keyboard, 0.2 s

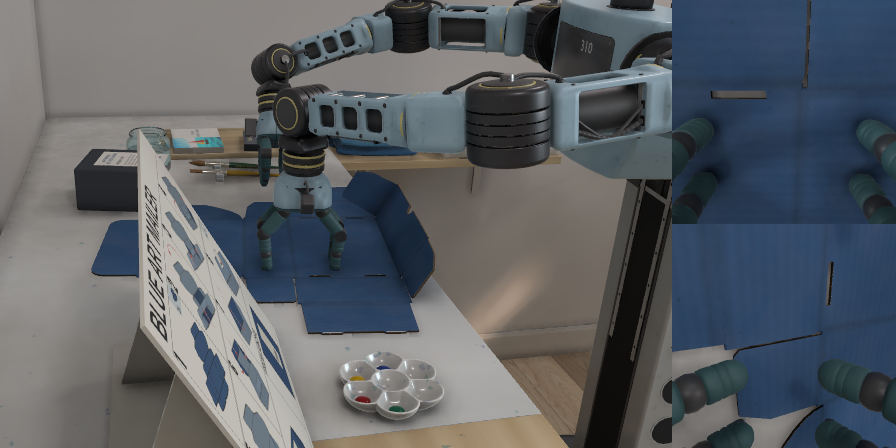R -85 450 1249, 6 88 -47, 11 -47 -87, 33, tips 19 -25 110, 19 24 110, -19 24 109, -19 -24 110. L -30 470 1012, 0 100 0, -99 0 -11, 82, tips 19 50 131, 19 -49 131, -19 -51 131, -19 49 131. Base. Camera 486, 2 38 92, 100 -5 0

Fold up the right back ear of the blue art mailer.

R> a5 f5 k2 l1 L> x1 thumb 1 0 0 index 0 -1 0
